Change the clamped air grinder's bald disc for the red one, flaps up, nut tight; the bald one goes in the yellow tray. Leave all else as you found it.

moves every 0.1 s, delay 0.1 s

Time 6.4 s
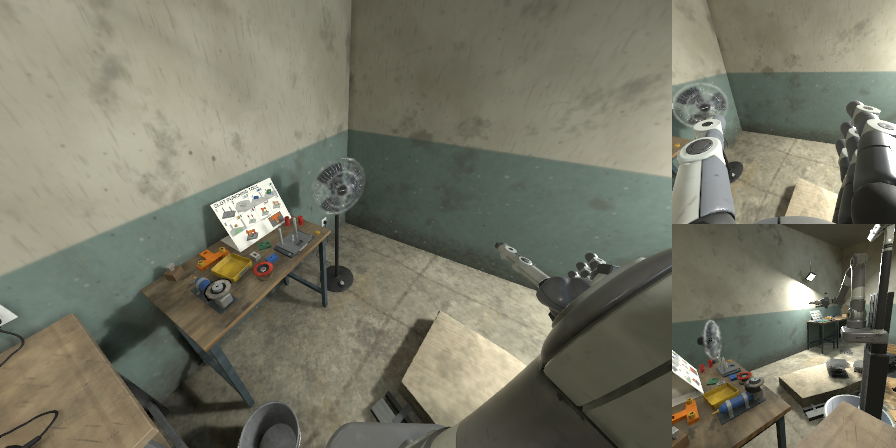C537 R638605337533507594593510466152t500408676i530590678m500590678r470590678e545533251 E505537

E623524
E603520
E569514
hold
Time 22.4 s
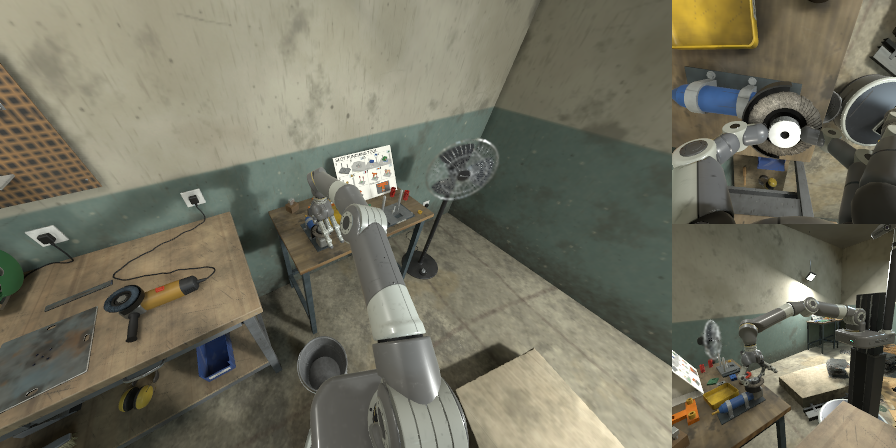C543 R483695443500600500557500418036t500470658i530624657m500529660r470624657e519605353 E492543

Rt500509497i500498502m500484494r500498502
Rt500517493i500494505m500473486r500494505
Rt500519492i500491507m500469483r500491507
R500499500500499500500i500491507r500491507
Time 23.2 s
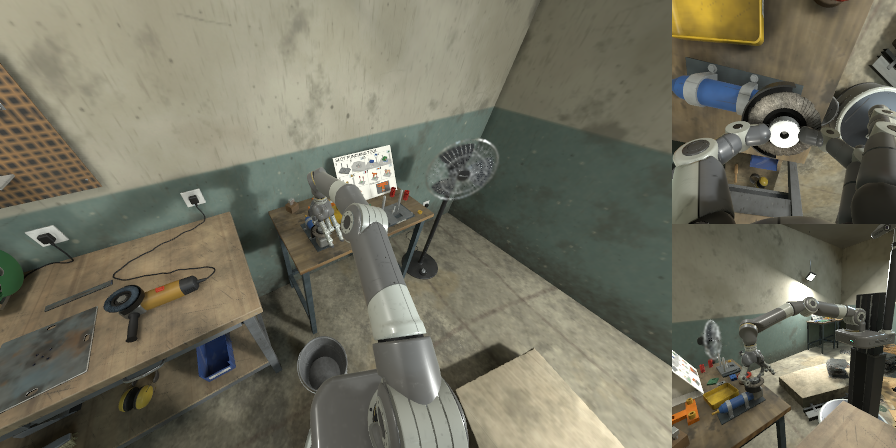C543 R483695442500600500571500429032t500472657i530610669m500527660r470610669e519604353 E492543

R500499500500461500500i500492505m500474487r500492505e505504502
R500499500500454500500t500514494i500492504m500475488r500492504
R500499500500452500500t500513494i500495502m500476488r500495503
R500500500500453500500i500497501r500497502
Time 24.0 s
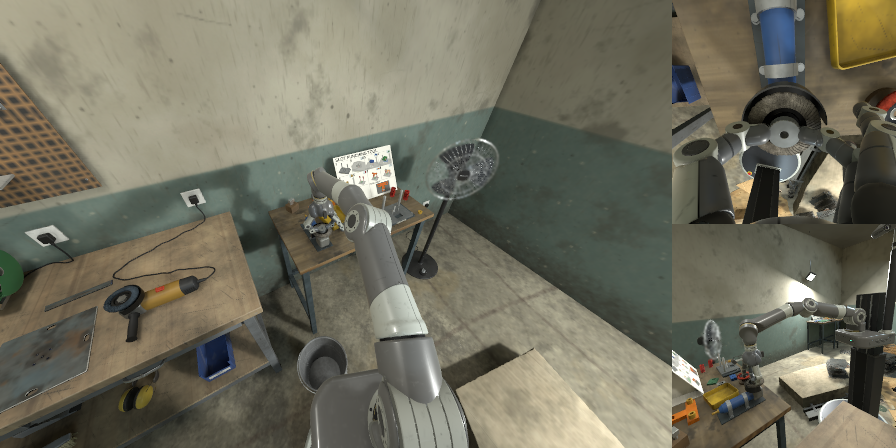C543 R483695442500600500589500546032t500471657i530596676m500527660r470596676e522605353 E492543

R501500500500453500500
R501499501500452500500t500512495
R501500501500453500500
R501500501500453500500m500478489
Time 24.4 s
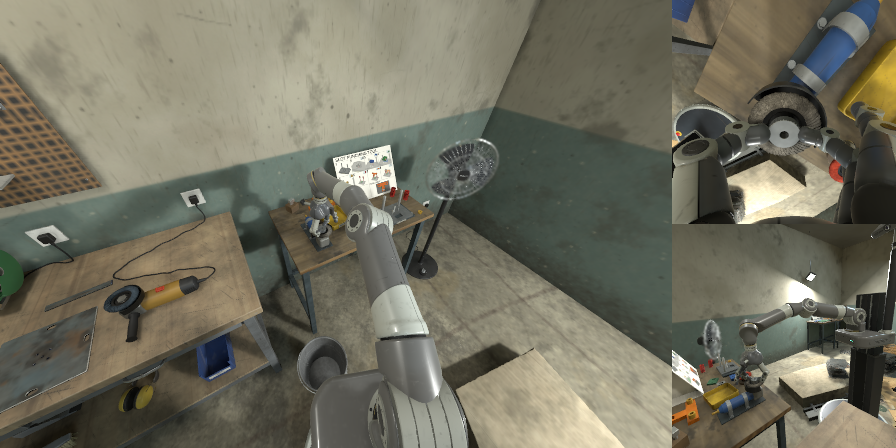C543 R483695442500600500527500596032t500471657i530595676m500527660r470595676e523607354 E492543

R501499501500453500500e504503500
R501500501500453500500
R501500501500453500500
R501499501501453500500
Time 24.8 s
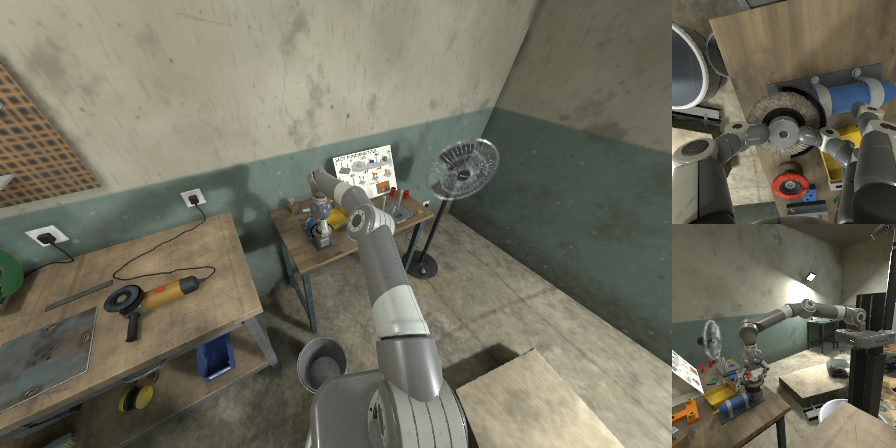C543 R483695442500600500456500590032t500471657i530595676m500527660r470595676e524608354 E492543

R501499501501453500500
R501500501500453500500
R501500501500453500500e503505502
R500499501500453500500
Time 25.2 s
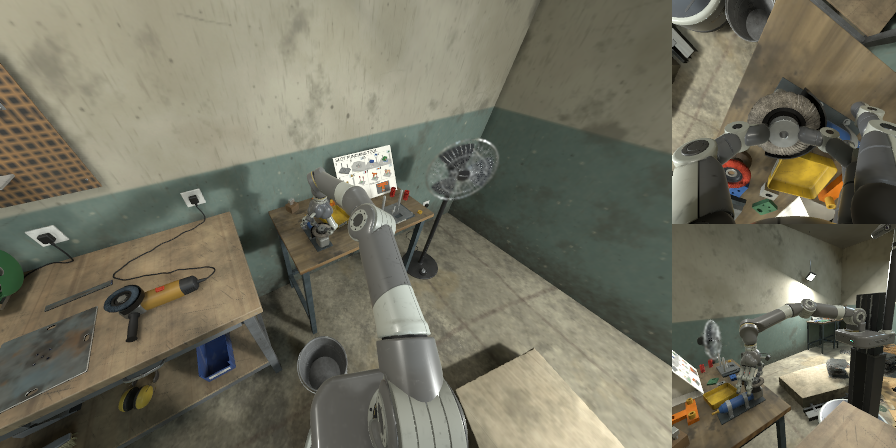C543 R484695442500600500407500537032t500471657i530595676m500527660r470595676e525608355 E492543

R500499501500453500500
R500500501500453500500
R500499501500453500500
R500499501500453500500t500510496m500482492
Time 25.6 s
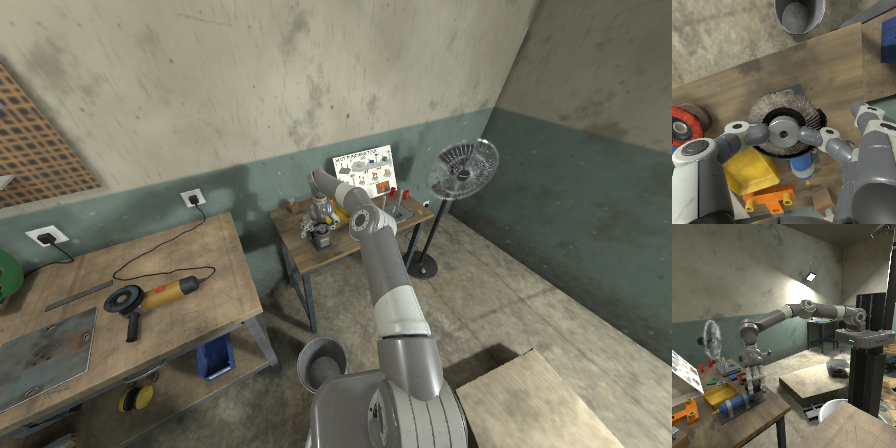C543 R484695442500600500406500466032t500471657i530595676m500527660r470595676e526608355 E492543

R500500501500453500500t500504499m500493498
R500500501500453500500t500499500m500500501e501505502
R500500501500467500500t500498500m500501500
R500500501500487500500t500496500m500502499
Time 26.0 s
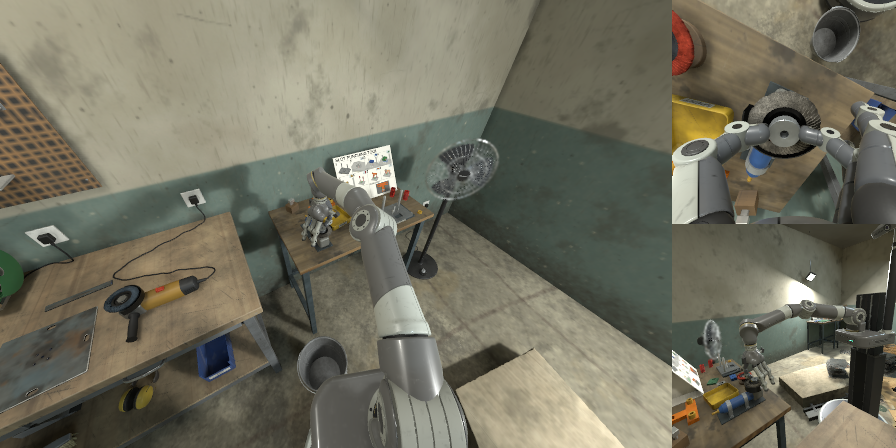C543 R484694443500600500450500413035t500470657i530595676m500529661r470595676e526609355 E492543

Rt500495500m500503499
Rt500495500i500513493m500505499r500513493
Ri500517491m500505499r500517491
Ri500517490m500503500r500521487
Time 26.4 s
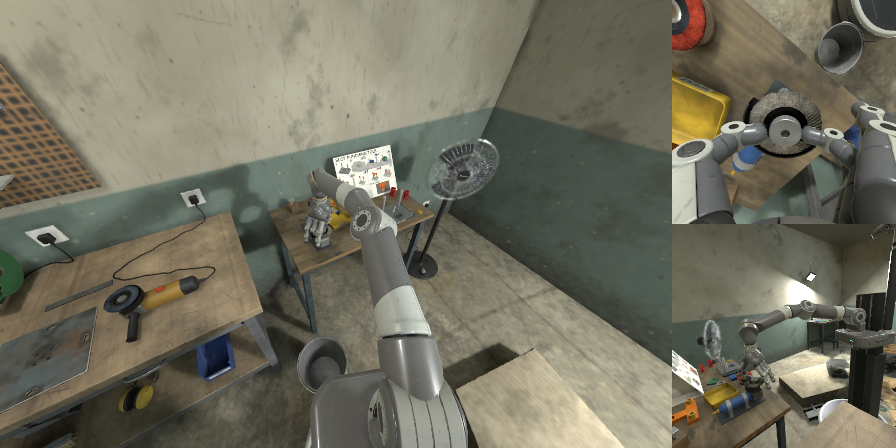C543 R484694443500600500455500411044t500466657i530601674m500533660r470600674e526609355 E492543

R499500499i500516489r500516489
R499500499500515500500i500513490m500499500r500513490e495496499
R500500499500537500500i500511491r500509493e487490498
R500500500500549500500e482487495
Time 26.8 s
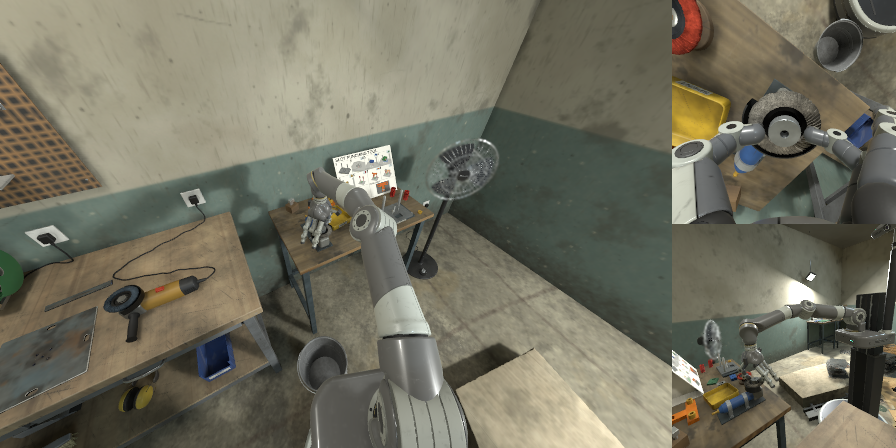C543 R483694442500600500440500420047t500464657i530620661m500535660r470621660e523607354 E492543

R500499500500551500500r500502498e480488494
R501499500500551500500r500501499
R500499500500550500500
R501500500500549500500r500503497
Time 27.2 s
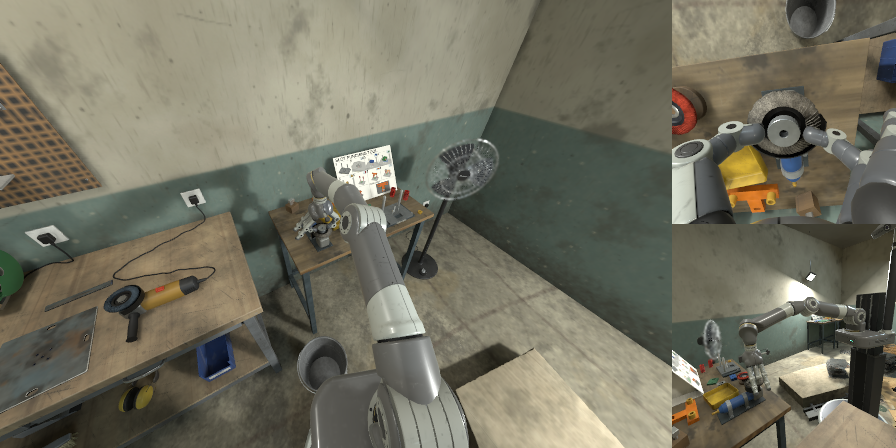C543 R484694443500600500401500487046t500464657i530624657m500534660r470622659e518604352 E492543

R500500500500548500500
R500500500500548500500
R500500500501548500500
R500500500501548500500
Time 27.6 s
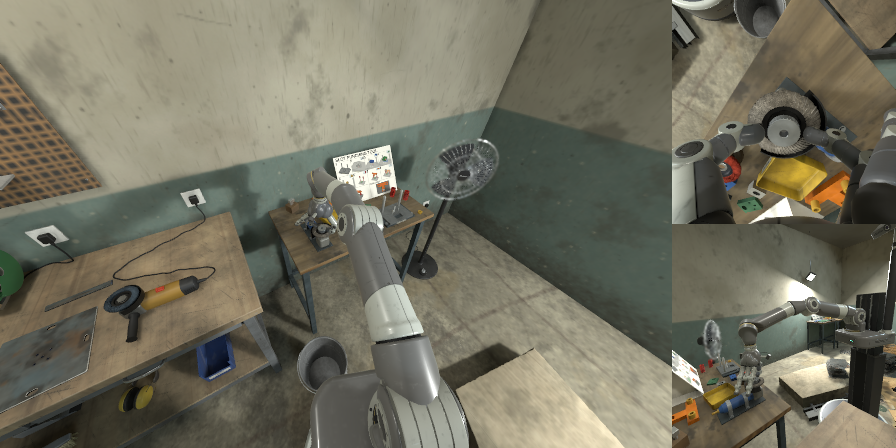C543 R484695443500600500419501558046t500464657i530624657m500534660r470622659e516603352 E492543

R500499499500549500500
R500500499500549500500
R500500500500548500500
R500500500500548501500
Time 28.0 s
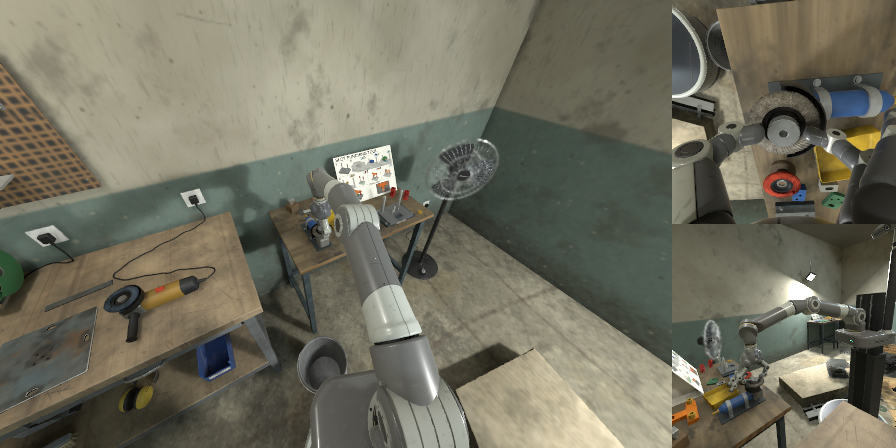C543 R483695442501600500481500598046t500464657i530624657m500534660r470622659e513603351 E492543

R500500500500549501500
R500500500500549500500
R499500499500549500500
R499500499500548500500
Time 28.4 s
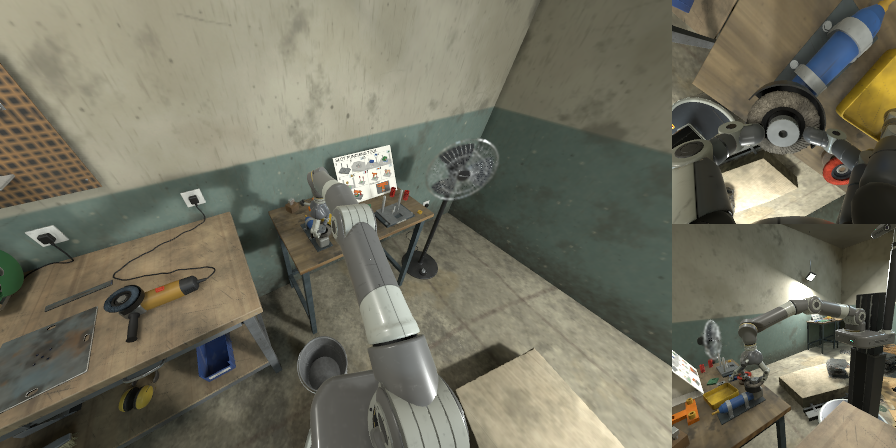C543 R483695442500600500554500584046t500464657i530624657m500534660r470622659e511602350 E491543

R501499500500548500500
R501500500500549500500t500502500m500497500r500502498
R500500500500550500500t500503500m500495500
R500500500500548500500
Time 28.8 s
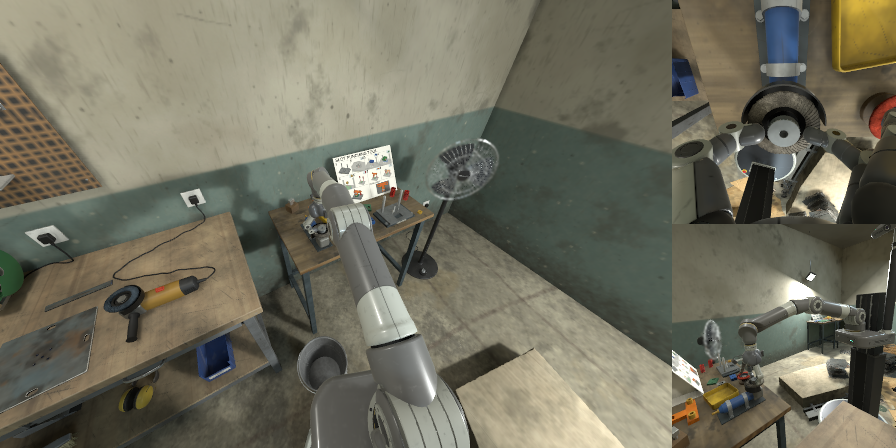C543 R483695442500600500597500524045t500465657i530624657m500533660r470622660e508602350 E492543

R500500500500531499500t500506500m500495500r500503497
R500500500500508499500m500495500
R500500500500481500500t500505500m500500501
R500500499500459500500t500501499m500495498
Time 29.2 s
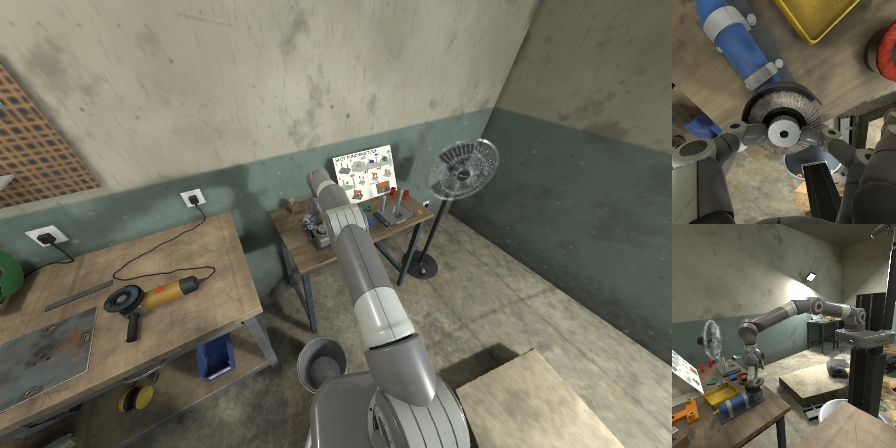C543 R483694442500600500600500492036t500469658i530624657m500529660r470621660e508602349 E492543

R500500499500451500500t500508496i500495505m500484492r500500499
R500500500500450500500t500514493i500493506m500474486r500497503
R500499500500451501500i500493506r500493505
R500499500500451501500t500514495i500492506m500476489r500493505
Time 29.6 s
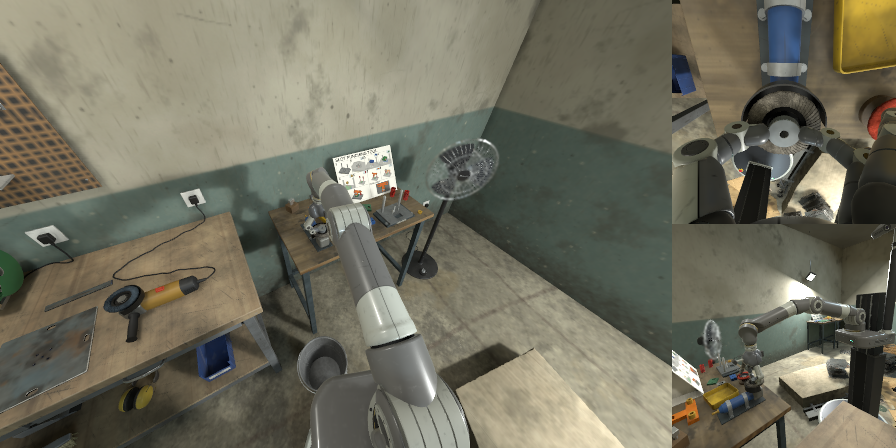C543 R483695442500600500579500562032t500471656i530620661m500527659r470617663e510602350 E492543

R500499500500451500500t500512495i500492506m500479490r500493505
R500499500500451500500t500511496i500492506m500480491r500492505
R500499500500452500500i500492505m500482492r500492505
R500499500500452500500t500509497i500492505m500483493r500493504
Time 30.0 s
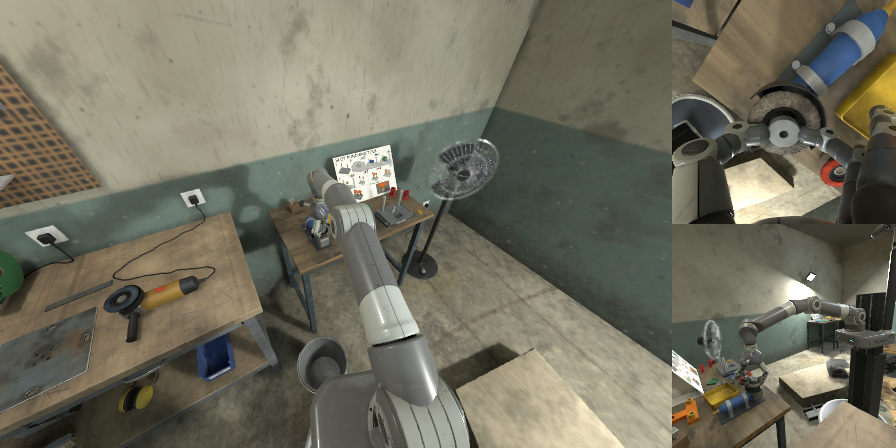C543 R484695442500600500515500599032t500471657i530611668m500527659r470608670e512602351 E492543

R499499500500451500500i500493504m500485494r500493504
R500499500500451500500t500508497i500493504m500486494r500494503
R500500499500451500500t500507497i500494503m500487494r500495503
R500500499500451500500i500495503m500487495r500496502
